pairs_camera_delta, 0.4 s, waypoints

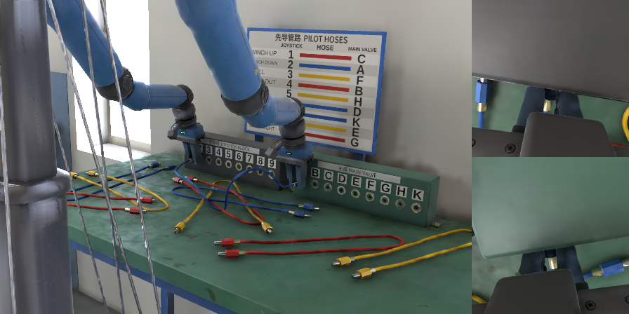R 177 75 1509, 14 89 43, 79 17 -60, 17. L -138 5 1748, 15 88 45, 79 17 -59, 17. Base. Camera 495, 2 -97 -25

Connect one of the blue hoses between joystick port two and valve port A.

R: position x=+17 y=-4 z=+22 rotation rx=+1.3 ry=+0.1 rz=-0.6 grip=-17 | L: position x=+9 y=-10 z=+10 rotation rx=+0.6 ry=+0.2 rz=-0.5 grip=-17 | base forward=-1 left=+0 turn_left=+0.0
